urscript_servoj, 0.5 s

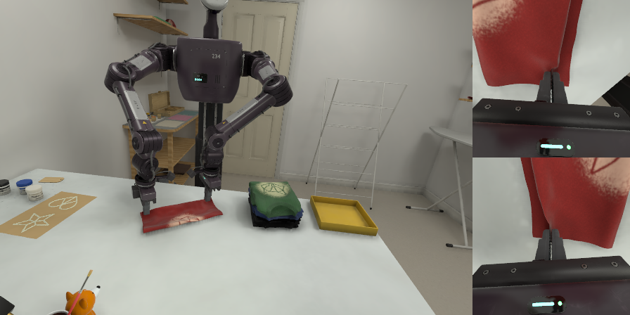R joints 75 16 -122 59 -61 7 18, 491 -177 31, -15 -9 -98, 86 49 -18, 2. L joints 75 14 -123 84 -50 -2 101, 368 38 31, -15 -9 -98, -85 -49 18, 2. Torso joints 827. Base. Camera 1273 117 548, -94 3 -34, 1 100 7
servoj([1.3009, 0.2763, -2.1318, 1.0254, -1.0605, 0.1304, 0.3190]) # right
rq_move(250) # right
servoj([1.3012, 0.2398, -2.1537, 1.4736, -0.8710, -0.0319, 1.7599]) # left
rq_move(250) # left
set_torso([0.827])
set_base([0.000, 0.000, 0.0000])

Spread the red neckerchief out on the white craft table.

servoj([1.3068, 0.3145, -2.1271, 1.0854, -1.0580, 0.1050, 0.3322]) # right
rq_move(169) # right
servoj([1.2940, 0.2437, -2.1475, 1.5023, -0.8680, -0.0552, 1.7764]) # left
rq_move(168) # left
set_base([0.000, 0.000, -0.0003])
